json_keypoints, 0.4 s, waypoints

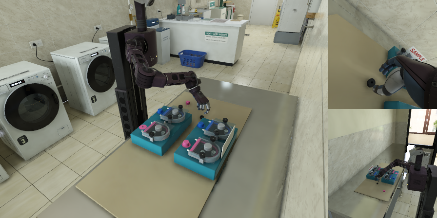R 526 -229 70, 0 0 -100, 91 -42 0, 38, tips 12 14 104, 20 64 105, 6 65 105, -8 34 55, -18 33 50. Base. Camera 718 -1154 691, -36 76 -55, 92 40 -5
{"arm": {"points": [526.4, -228.0, 190.3, 500.3, -216.3, 70.3, 552.5, -240.7, 70.4], "thumb": [12.4, 14.3, 104.4], "index": [20.0, 64.5, 105.3], "middle": [5.5, 64.6, 105.1], "ring": [-8.5, 33.5, 55.5], "little": [-18.3, 32.5, 50.3]}, "base": [0.0, 0.0, 0.000]}

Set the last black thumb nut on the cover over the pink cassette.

{"arm": {"points": [526.0, -228.8, 162.7, 499.0, -216.9, 42.8, 551.4, -241.3, 42.5], "thumb": [12.5, 13.8, 104.4], "index": [20.0, 64.0, 105.3], "middle": [5.5, 64.7, 105.1], "ring": [-8.5, 33.6, 55.9], "little": [-18.2, 32.5, 50.5]}, "base": [-0.1, 0.0, 0.000]}
